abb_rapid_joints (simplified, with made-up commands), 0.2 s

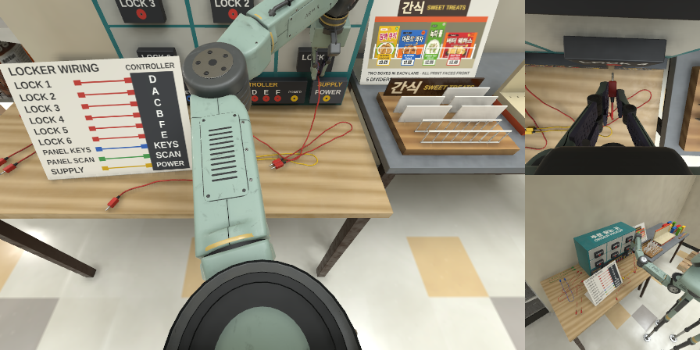R joints -17 102 83 62 -87 -93 -47, 896 -164 185, 24 1 -97, 3 -100 0, 12. Torso joints 605. Base. Head 0 53. Camera 230 0 566, 60 0 -80, 0 -100 0
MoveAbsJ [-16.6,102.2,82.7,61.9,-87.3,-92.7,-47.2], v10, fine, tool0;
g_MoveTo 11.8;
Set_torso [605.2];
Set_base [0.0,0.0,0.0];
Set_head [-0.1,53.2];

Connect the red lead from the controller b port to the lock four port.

MoveAbsJ [-15.4,102.3,82.8,59.0,-87.0,-92.8,-45.6], v60, fine, tool0;
g_MoveTo 0.0;
Set_base [0.0,0.2,0.0];
